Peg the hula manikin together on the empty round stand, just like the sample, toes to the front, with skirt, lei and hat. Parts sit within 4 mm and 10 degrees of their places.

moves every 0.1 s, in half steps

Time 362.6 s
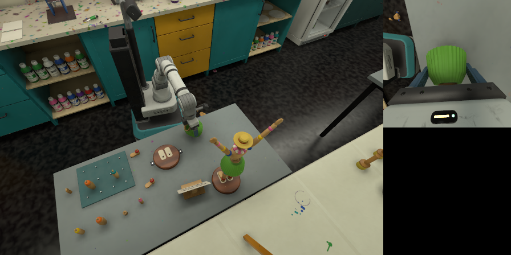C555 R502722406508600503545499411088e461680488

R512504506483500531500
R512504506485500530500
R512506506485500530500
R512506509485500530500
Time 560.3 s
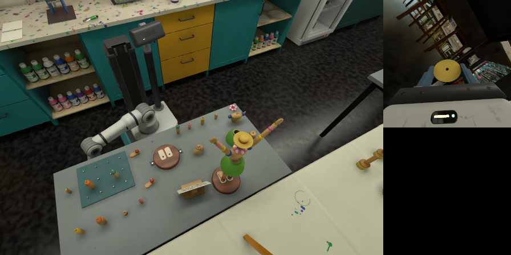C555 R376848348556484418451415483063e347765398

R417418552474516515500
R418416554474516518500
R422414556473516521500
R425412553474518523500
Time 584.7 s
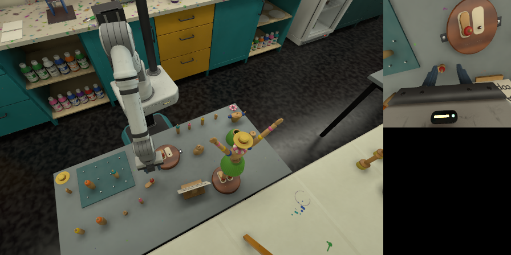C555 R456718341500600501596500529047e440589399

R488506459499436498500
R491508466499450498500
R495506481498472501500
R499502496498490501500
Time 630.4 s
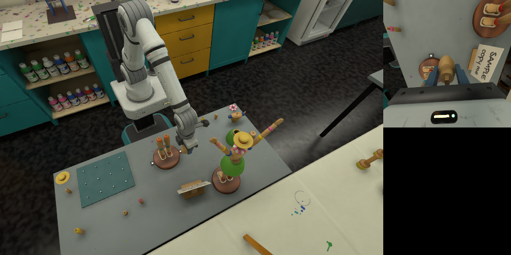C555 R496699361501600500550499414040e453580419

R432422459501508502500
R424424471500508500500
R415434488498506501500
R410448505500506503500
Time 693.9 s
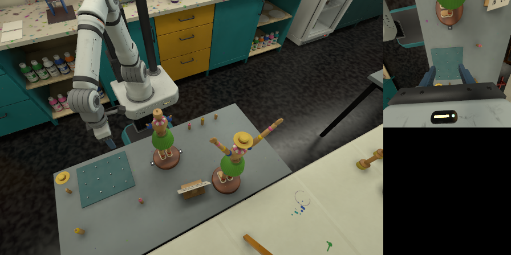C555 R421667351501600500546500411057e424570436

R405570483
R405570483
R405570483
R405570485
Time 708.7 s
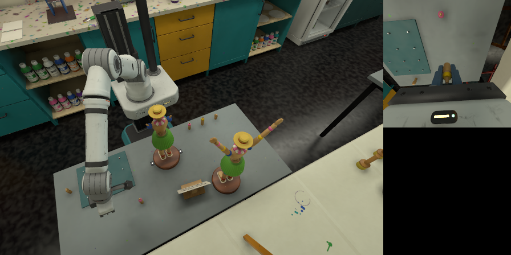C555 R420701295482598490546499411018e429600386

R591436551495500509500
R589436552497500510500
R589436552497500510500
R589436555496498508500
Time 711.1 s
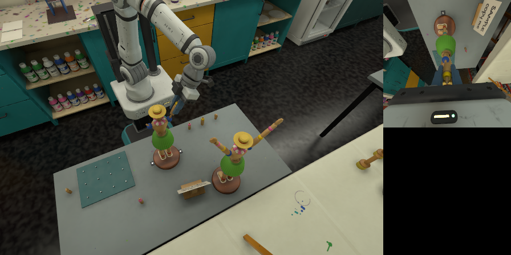C555 R483646374456587477545499411018e441570445

R495514504502502499500
R493512498
R492514496
R493512498
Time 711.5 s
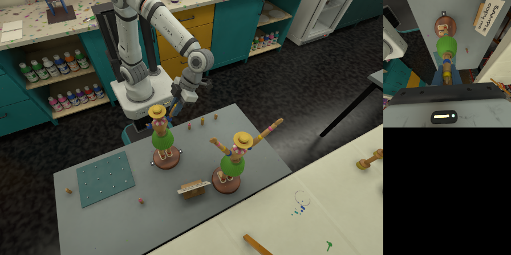C555 R482649374456587478544500410018e441570445

R493512498
R495510497
R496506498
hold
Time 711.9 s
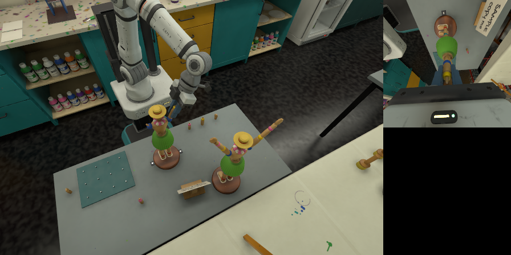C555 R481652373456587478544500410018e441570445

R500502500
hold
R500500500
R500500500500500500523
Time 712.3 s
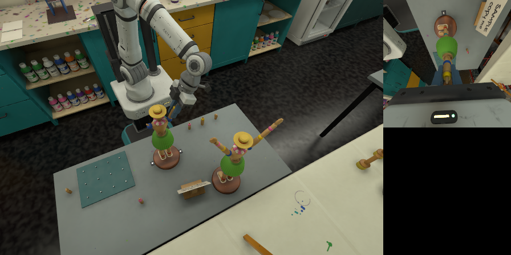C555 R481652373456587478544500410018e441570445

hold
hold
hold
hold
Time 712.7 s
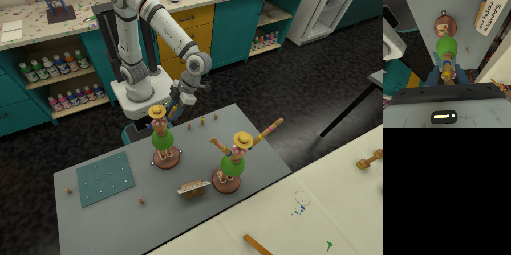C555 R481652373456587478544500410041e441570445

hold
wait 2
R508482504
R517462509
R527446515
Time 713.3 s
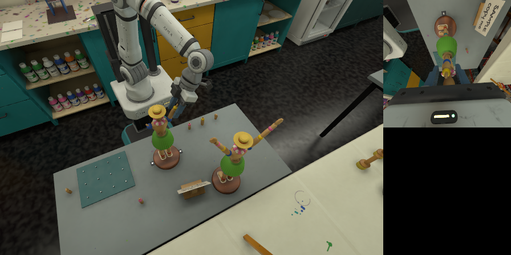C555 R482648374456587478544499410041e441570445

R534442517
R540472522503500495500
R543514530506500488500
R548556539509500483500
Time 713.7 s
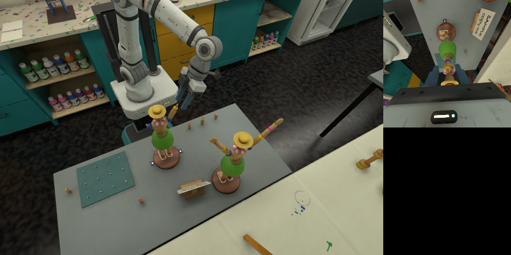C555 R491642379460589480544499410041e442570446

R551582549510500480500
R550594555510500480500
R547596560510500480500
R541598562511500481500
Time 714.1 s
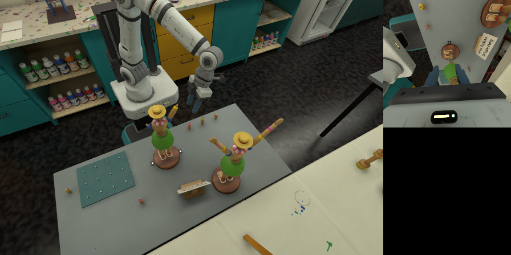C555 R502662391473595486545499411041e445571446

R535598564511500481500
R530598565510500480500
R529598566510500480500
R527598567509500483500
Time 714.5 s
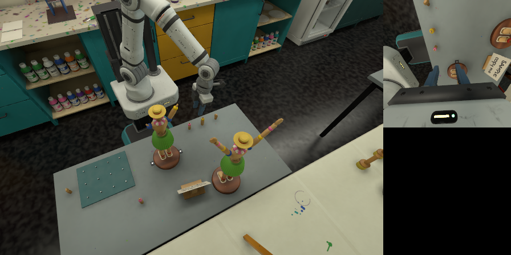C555 R508680403485599492545499411041e450572445

R526598566509500485500
R525596564507500487500
R524594560507500487500
R523582548504500489500
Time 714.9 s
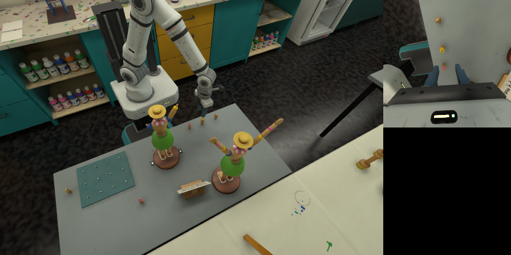C555 R514702417495600498545500411041e461576444

R520564535504500492500
R510534520
R502510506
hold
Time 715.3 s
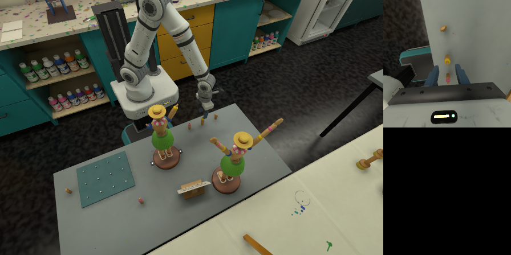C555 R517713423500600500545500411041e467579443

hold
R502530499
R502558499499500498500
R502568499
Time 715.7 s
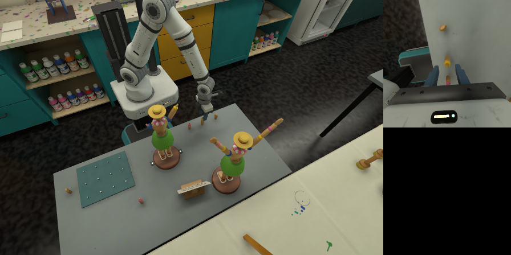C555 R518717423500600500545500411041e472581441

R500560500
R498552501
R500542500
R500524500
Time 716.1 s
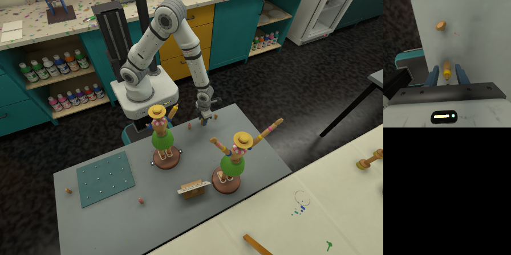C555 R518731423500600500545500411041e481588438

hold
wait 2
R500500500500500500460
hold
hold
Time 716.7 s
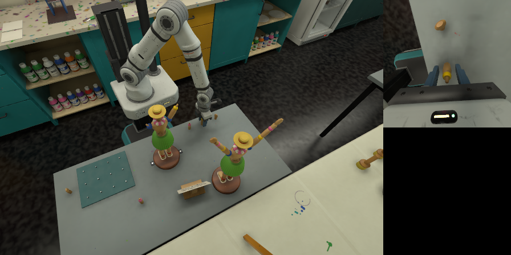C555 R518732423500600500545499411039e482589437

hold
hold
hold
hold
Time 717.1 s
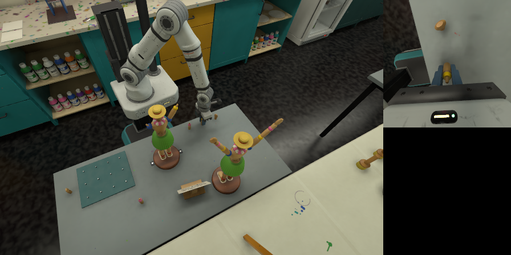C555 R518732423500600500545499411018e482589437

hold
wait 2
R498476501
R497450500500500497500
R484424495502500493500
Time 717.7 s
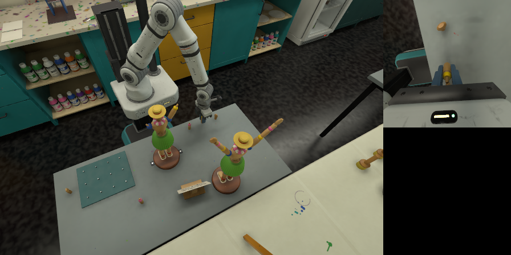C555 R517725423502600500545499411018e477585439

R466408489504500492500
R448400482507500489500
R437404481507502489500
R430410479507502489500
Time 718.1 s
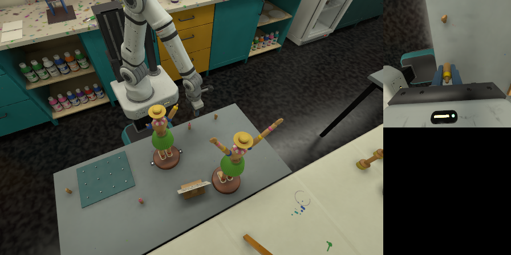C555 R505704419511599504544499410018e453573444

R426414477507500489500
R422416475506500488500
R422416475506500488500
R421418473507500489500
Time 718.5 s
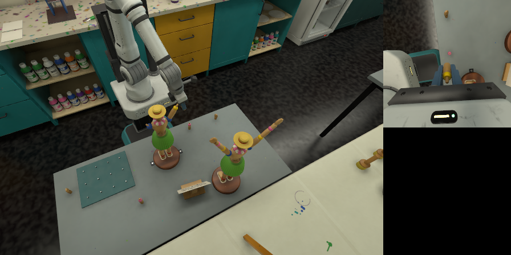C555 R488685414521597509544499410018e428568456

R421418470509500488500
R423418464507500487500
R425420459506500488500
R426422454507500489500
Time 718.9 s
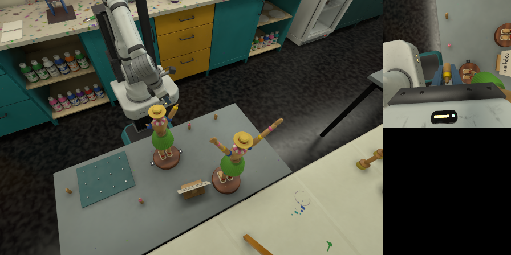C555 R472667406531594514544499410018e418568471

R430424446507500489500
R434426432509500488500
R440432423509500488500
R449444408507500489500
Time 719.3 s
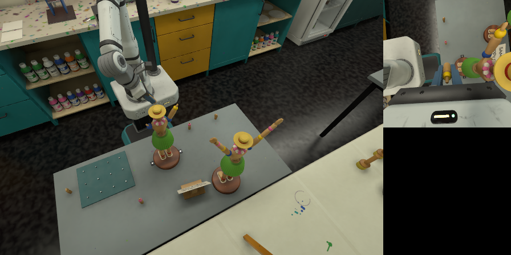C555 R458651392540590519544499410018e423568469

R460456397505500491500
R474470386505500491500
R484484383504500492500
R494496398503500495500
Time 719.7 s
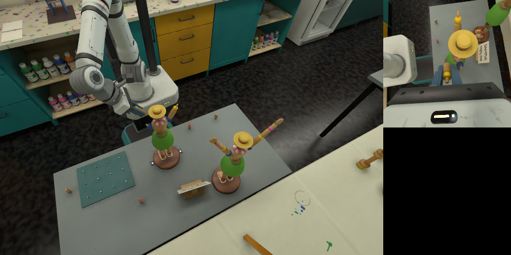C555 R452645368545586522544500410018e424568447

R500504422
R502504458
R502502486
hold
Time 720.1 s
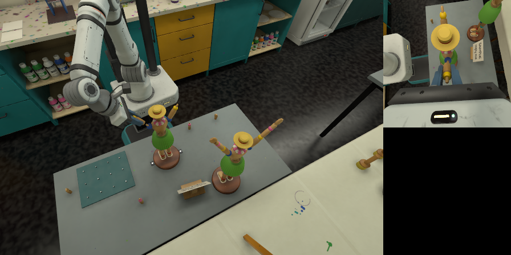C555 R453646360546586523544500410018e425570437

hold
R507510499500498500500
R511516501499496498500
R511516501499496498500
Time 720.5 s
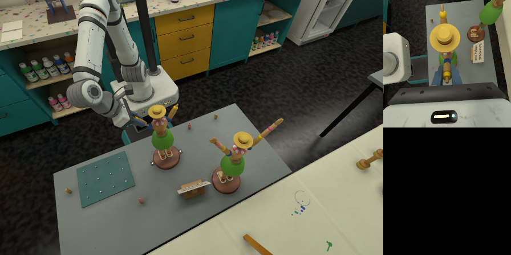C555 R454648361546586523546499411018e425570436

R507514502
R505512503
R507512505
R505510503
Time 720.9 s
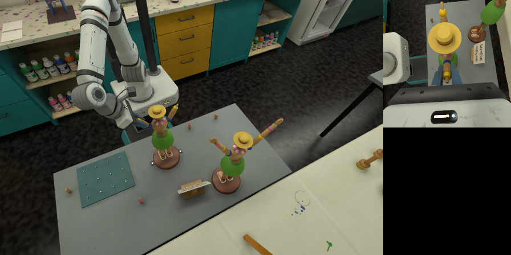C555 R455651361546586523546499411018e425570436

R504508502
hold
hold
hold
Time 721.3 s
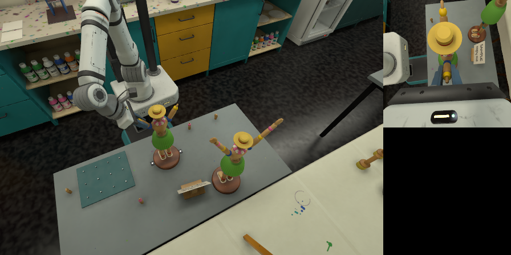C555 R456652361546586523546499411018e425570435

hold
R500500500500500500519
hold
hold
hold
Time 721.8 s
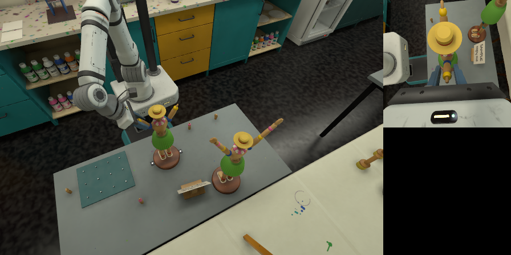C555 R456652361546586523546499411036e425570435

hold
hold
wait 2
R492482496
R481462489
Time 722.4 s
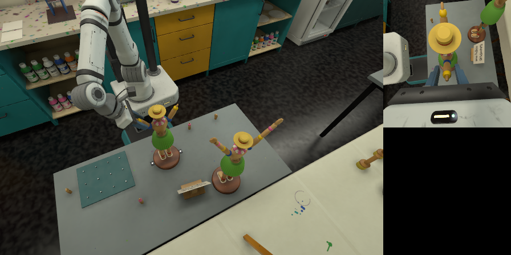C555 R455649361546586523546499411037e425570436

R470446485
R465444481500500503500
R462474477498500507500
R459516471494500512500
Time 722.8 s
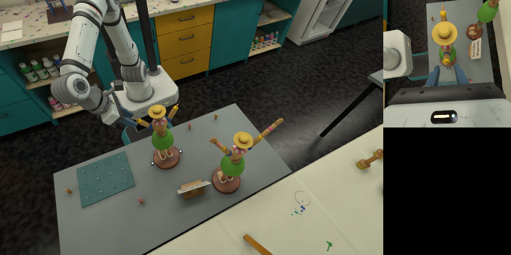C555 R447641356543588521546499411037e424570435

R461558457492500516500
R467586447492502516500
R478602439492502516500
R488604436492500516500
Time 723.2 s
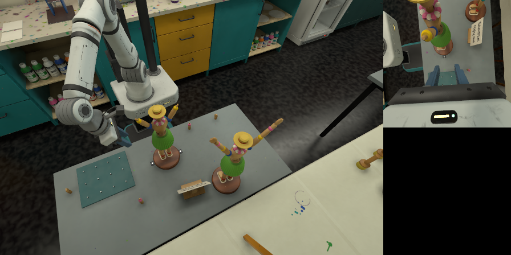C555 R441660344532593516546500411037e424574424

R497604434493500513500
R501604433493502511500
R504602434495502509500
R507600434495500509500
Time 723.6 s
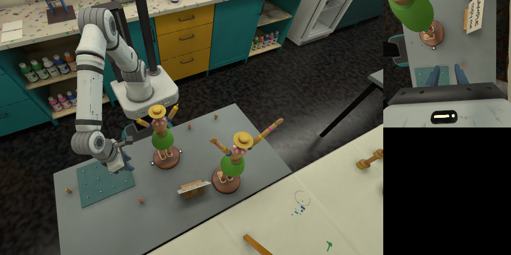C555 R441682330525596513545500411037e425582407

R508602433496500508500
R507602431495502507500
R503600432495502507500
R501596436497500505500
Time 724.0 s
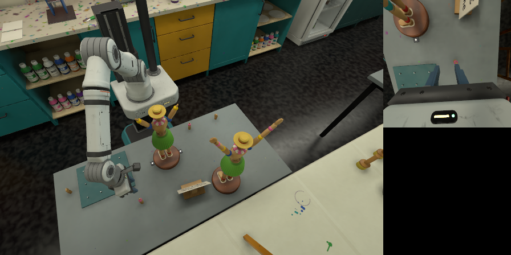C555 R442704315520597511545501411037e427595390

R498584446497500502500
R497566457497500502500
R497534477
R499510493
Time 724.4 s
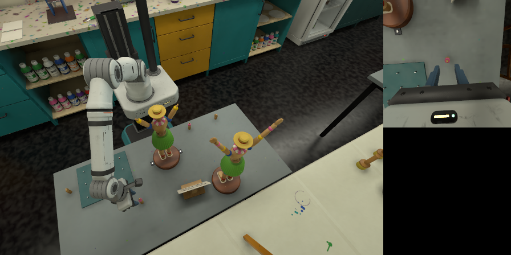C555 R441716308519598510545501411037e428607379

hold
hold
R507526502
R513552507497502500500
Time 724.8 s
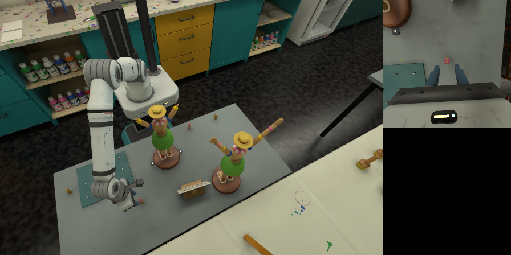C555 R442719308519598509545500411037e428608379

R515562509
R511556507
R509550505
R508542504
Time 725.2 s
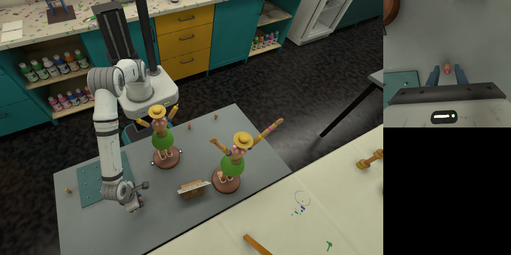C555 R445731309519598508544499410037e430613375

R504522502
hold
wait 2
R500500500
R500500500500500500463
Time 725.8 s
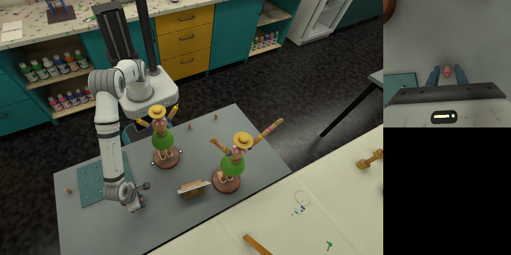C555 R445733310519598508544499410037e430614374

hold
hold
hold
hold
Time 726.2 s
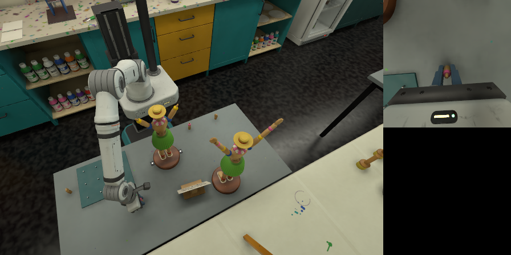C555 R445733310519598508544499410016e430614374

hold
hold
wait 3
R500476500
R504452502
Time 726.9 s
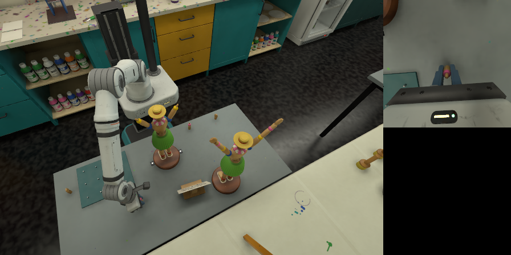C555 R445730309519598508544499410016e430613375

R516426510500500503500
R531410517498498504500
R545402526498498507500
R550404532498500507500
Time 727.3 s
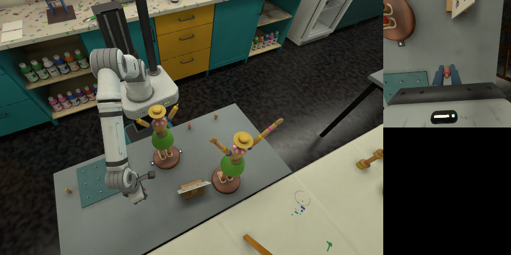C555 R453711314515599506545499411016e433602384

R556406535498500507500
R557406537497500510500
R554406539496500511500
R552406541494498512500
